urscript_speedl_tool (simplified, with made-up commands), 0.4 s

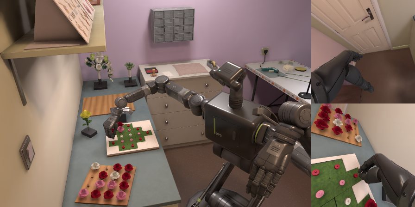R -294 898 1234, -3 100 -2, -61 -4 -79, 0, tips 15 41 124, 24 50 125, 6 50 125, -10 40 62, -21 39 56. L 302 553 522, 0 100 0, 74 0 67, 96, tips 15 12 123, 21 -106 124, 4 -106 125, -13 -107 122, -28 -104 102. Base. Camera 973, -1 48 88, 100 3 0

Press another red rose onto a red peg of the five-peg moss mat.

right: speedl(in_tool([0.071, 0.102, -0.076, 0.02, 0.01, 0.06]), a=5)
right: rq_move(119)
right: set_thumb([0.000, -0.071, 0.002])
right: set_index([0.002, 0.070, 0.001])
right: set_middle([0.000, 0.074, 0.000])
right: set_ring([0.000, -0.001, 0.010])
right: set_little([-0.001, 0.000, 0.006])
left: speedl(in_tool([0.000, 0.001, 0.000, 0.00, 0.00, 0.00]), a=5)
left: rq_move(0)
left: set_thumb([0.000, 0.000, 0.000])
left: set_index([0.000, 0.000, 0.000])
left: set_middle([0.000, 0.000, 0.000])
left: set_ring([0.000, 0.000, 0.000])
left: set_little([0.000, 0.000, 0.000])
set_base([0.000, 0.000, 0.000])
